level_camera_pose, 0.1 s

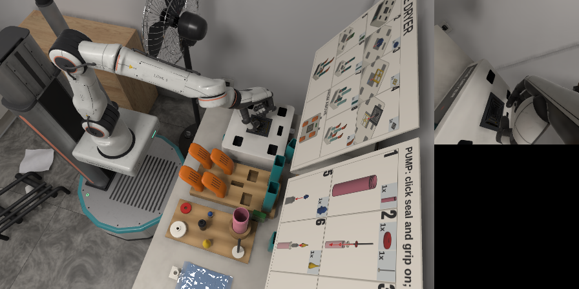R 131 901 608, 44 85 -29, 57 -2 82, 13, tips 25 42 154, 25 90 156, 9 62 97, -14 59 84, -31 57 76. Base. Camera 979, -4 87 50, 100 4 0
R533725402544585471557498582013t500500500i500500500m500500500r500500500l500500500 B500500500

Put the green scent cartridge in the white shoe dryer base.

R533723402544585471557498582013t500499500m500501507r500499506l501499505
